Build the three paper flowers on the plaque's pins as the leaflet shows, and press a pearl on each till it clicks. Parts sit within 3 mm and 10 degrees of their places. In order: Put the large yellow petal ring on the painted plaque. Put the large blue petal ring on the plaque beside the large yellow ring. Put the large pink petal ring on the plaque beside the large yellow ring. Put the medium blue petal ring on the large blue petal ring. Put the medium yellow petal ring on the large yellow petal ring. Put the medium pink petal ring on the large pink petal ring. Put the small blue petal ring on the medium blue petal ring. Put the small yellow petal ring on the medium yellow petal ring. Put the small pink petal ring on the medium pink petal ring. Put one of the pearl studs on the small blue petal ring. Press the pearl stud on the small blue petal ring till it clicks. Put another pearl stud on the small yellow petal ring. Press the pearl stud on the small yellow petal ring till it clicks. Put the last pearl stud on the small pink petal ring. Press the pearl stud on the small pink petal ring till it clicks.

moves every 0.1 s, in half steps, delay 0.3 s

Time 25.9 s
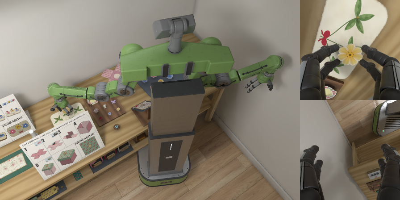C558 R678839491500600500401500487126t518426647i518574647m482574647r482426647e606804481 L351889471500600500414500551046t518531647i518470647m482471647r482530647e428823467

hold
L500502500
L500506500
L501512498
L503518500
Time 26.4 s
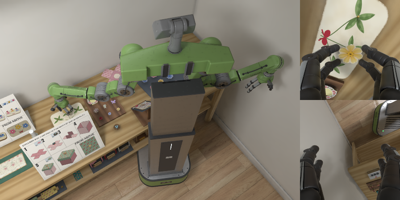C558 R678839491500600500401500487126t518426647i518574647m482574647r482426647e606804481 L351889471500600500414500551045t518531647i518470647m482471647r482528647e428823467

L500520500t500498500
L500518500m500501500r500499500
L501510498m500500499r500500499
L501502498
Lm500499500r500501500
